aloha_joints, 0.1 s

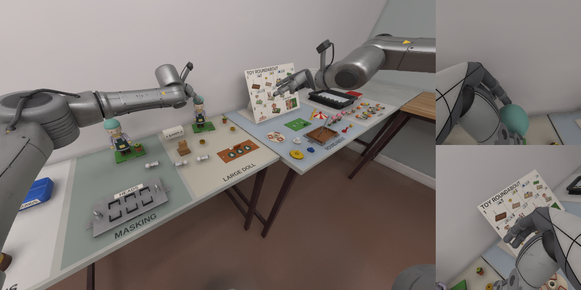R joints 114 93 -108 102 -96 27 -82, 686 -316 272, 47 66 -58, 82 -58 0, 63, tips 12 11 133, 26 90 135, 6 91 135, -11 43 71. L joints 92 37 -84 75 54 -46 122, 881 -3 176, 30 -64 -71, -88 -47 5, 33, tips 12 -13 134, 16 -77 136, 7 -48 68, -11 -47 60. Torso joints 553. Base. Camera 141 -13 464, 77 -10 -63, -13 -99 0
[1.602, 0.640, -1.457, 1.316, 0.949, -0.811, 2.130, 0.32, 0.012, -0.013, 0.134, 0.016, -0.077, 0.136, 0.007, -0.048, 0.068, -0.011, -0.047, 0.060, 1.992, 1.618, -1.887, 1.781, -1.667, 0.477, -1.425, 0.61, 0.012, 0.011, 0.133, 0.026, 0.090, 0.135, 0.006, 0.091, 0.135, -0.011, 0.043, 0.071, 0.553, 0.000, 0.000, 0.000]

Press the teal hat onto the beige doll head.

[1.598, 0.639, -1.458, 1.315, 0.945, -0.809, 2.131, 0.17, 0.011, -0.032, 0.132, 0.019, -0.059, 0.131, 0.007, -0.048, 0.068, -0.012, -0.046, 0.060, 1.992, 1.617, -1.887, 1.780, -1.667, 0.477, -1.425, 0.61, 0.012, 0.011, 0.133, 0.026, 0.090, 0.135, 0.006, 0.091, 0.135, -0.011, 0.043, 0.072, 0.553, 0.000, 0.000, 0.000]
